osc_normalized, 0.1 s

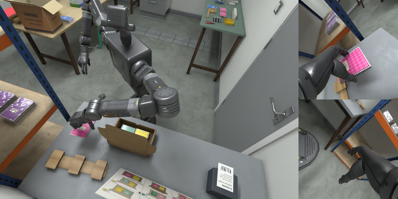R 228 -340 803, 5 -3 -100, 64 77 1, 95, tips 15 -8 124, 24 102 125, 7 102 125, -10 40 66, -21 39 60. L 447 241 944, 6 3 -100, -65 76 -1, 84, tips 15 3 125, 24 -95 126, 7 -96 126, -10 -43 56, -22 -42 51. Base. Camera 441 725 1689, -41 -46 -79, -81 58 8

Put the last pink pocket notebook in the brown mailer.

[0.000, -0.003, -0.001, 0.000, 0.000, 0.000, -0.98, 0.000, 0.000, 0.000, 0.000, 0.000, 0.000, 0.000, 0.000, 0.000, 0.000, 0.000, 0.000, 0.000, 0.000, 0.000, -0.161, 0.003, 0.003, 0.004, -0.003, -0.020, -0.44, 0.000, 0.000, 0.000, 0.000, 0.000, 0.000, 0.000, 0.000, 0.000, 0.000, 0.000, 0.000, 0.000, 0.000, 0.000, 0.000, 0.000, 0.000]
